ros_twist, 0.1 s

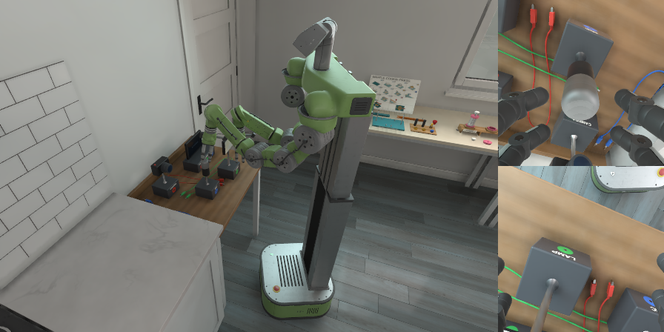R 348 -300 187, 0 0 -100, 0 100 0, 126, tips 18 -74 147, 18 74 147, -18 74 147, -18 -74 147. L 524 -172 266, 21 -1 -98, 5 100 0, 56, tips 18 36 147, 18 -36 146, -18 -36 146, -18 35 146. Base. Camera 360 1070 1111, -4 -80 -60, -100 5 0

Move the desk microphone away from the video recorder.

right_twist: {linear: {x: 0.000, y: 0.000, z: 0.000}, angular: {x: 0.00, y: 0.00, z: 0.00}}
right_gripper: {position: 0.126}
right_thumb: {thumb_x: 0.000, thumb_y: 0.000, thumb_z: 0.000}
right_index: {index_x: 0.000, index_y: 0.000, index_z: 0.000}
right_middle: {middle_x: 0.000, middle_y: 0.000, middle_z: 0.000}
right_ring: {ring_x: 0.000, ring_y: 0.000, ring_z: 0.000}
left_twist: {linear: {x: 0.008, y: -0.002, z: -0.029}, angular: {x: 0.00, y: 0.00, z: 0.00}}
left_gripper: {position: 0.056}
left_thumb: {thumb_x: 0.000, thumb_y: 0.000, thumb_z: 0.000}
left_index: {index_x: 0.000, index_y: 0.000, index_z: 0.000}
left_middle: {middle_x: 0.000, middle_y: 0.000, middle_z: 0.000}
left_ring: {ring_x: 0.000, ring_y: 0.000, ring_z: 0.000}
cmd_vel: {linear: {x: 0.000, y: 0.000}, angular: {z: 0.00}}
